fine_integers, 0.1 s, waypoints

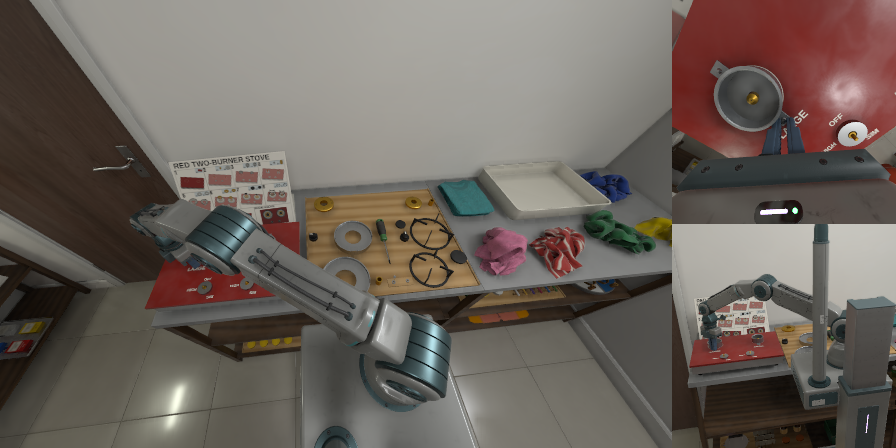R 411 586 91, -1 1 -100, -69 -72 0, 8. Base. Camera -1 144 758, 63 -6 -78, -9 -100 0
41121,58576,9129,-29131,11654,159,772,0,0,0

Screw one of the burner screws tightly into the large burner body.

41056,58445,9110,-30123,8822,164,1772,20,1,-5
